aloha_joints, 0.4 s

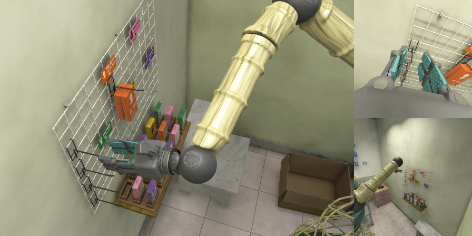R joints 125 10 56 93 48 72 -70, 942 55 583, 93 -22 -30, -24 -97 0, 38. Torso joints 781. Base. Camera 740 496 1301, 5 -62 -78, -100 -8 0
[2.179, 0.178, 0.978, 1.620, 0.844, 1.259, -1.223, 0.34, 0.781, 0.000, 0.000, 0.000]

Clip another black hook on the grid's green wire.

[2.161, 0.174, 0.966, 1.576, 0.836, 1.227, -1.237, 0.14, 0.781, 0.000, 0.000, 0.000]
